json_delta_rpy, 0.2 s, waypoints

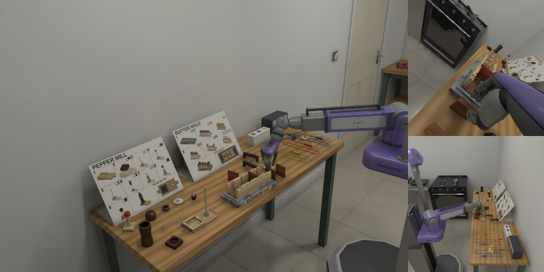R 532 408 948, 0 0 -100, 7 100 0, 24, tips 15 28 122, 24 67 123, 6 67 123, -8 31 78, -18 32 71. Base. Camera -353 1833 1865, 63 -66 -40, -74 -67 -5

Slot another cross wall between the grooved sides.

{"arm": {"position": {"x": 0.3, "y": 0.0, "z": -2.8}, "rotation": {"roll": -0.1, "pitch": 0.0, "yaw": 0.0}, "thumb": {"thumb_x": 0.2, "thumb_y": 0.1, "thumb_z": -0.8}, "index": {"index_x": 0.2, "index_y": 0.6, "index_z": -0.1}, "middle": {"middle_x": 0.5, "middle_y": 0.0, "middle_z": -0.1}, "ring": {"ring_x": 0.0, "ring_y": -0.2, "ring_z": -0.5}, "little": {"little_x": 0.3, "little_y": 0.2, "little_z": 0.5}}, "base": {"forward": 0.0, "left": 0.1, "turn_left": 0.0}}
